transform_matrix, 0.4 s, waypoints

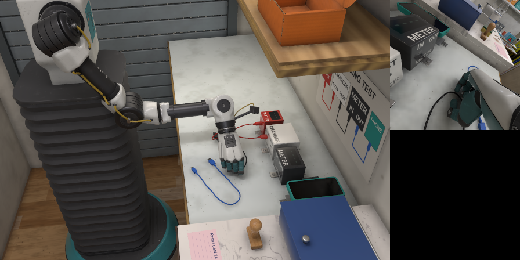R 509 -286 -4, 12 1 -99, 2 -100 0, 8, tips 17 31 106, 18 63 108, 6 44 74, -10 40 66, -21 39 59. Base. Camera 318 -1173 907, 5 77 -63, 100 -9 -4
matrix: 0.992 0.019 0.125 0.509 0.018 -1.000 0.007 -0.286 0.125 -0.005 -0.992 -0.004; gripper: 0.008; thumb: 0.017 0.031 0.106; index: 0.018 0.063 0.108; middle: 0.006 0.044 0.074; ring: -0.010 0.040 0.066; little: -0.021 0.039 0.059
base: 0.000 0.000 0.000

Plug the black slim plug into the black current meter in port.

matrix: 0.992 0.019 0.125 0.509 0.018 -1.000 0.007 -0.286 0.125 -0.005 -0.992 -0.005; gripper: 0.001; thumb: 0.017 0.036 0.107; index: 0.019 0.054 0.108; middle: 0.006 0.043 0.073; ring: -0.010 0.040 0.065; little: -0.021 0.039 0.060
